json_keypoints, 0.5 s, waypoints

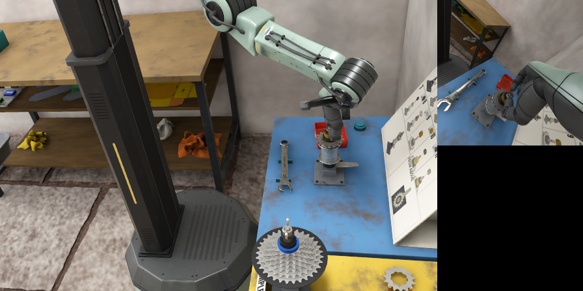R 547 -257 964, 0 4 -100, -13 99 4, 10, tips 22 36 128, 23 77 131, 8 52 89, -13 48 79. Base. Camera 491 -1179 1679, -20 76 -62, 98 14 -14
{"arm": {"points": [546.8, -262.0, 1084.2, 549.0, -271.6, 963.6, 545.2, -241.7, 965.0], "thumb": [22.1, 35.6, 128.5], "index": [23.5, 77.3, 130.9], "middle": [8.1, 52.4, 89.3], "ring": [-13.3, 48.1, 79.4]}, "base": [0.0, 0.0, 0.000]}

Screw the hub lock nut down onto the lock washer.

{"arm": {"points": [547.6, -261.2, 1085.4, 549.6, -270.4, 964.8, 542.5, -241.0, 966.3], "thumb": [22.0, 35.6, 128.4], "index": [23.9, 77.6, 130.2], "middle": [8.1, 52.1, 89.0], "ring": [-13.3, 48.0, 79.5]}, "base": [0.2, 0.0, 0.000]}
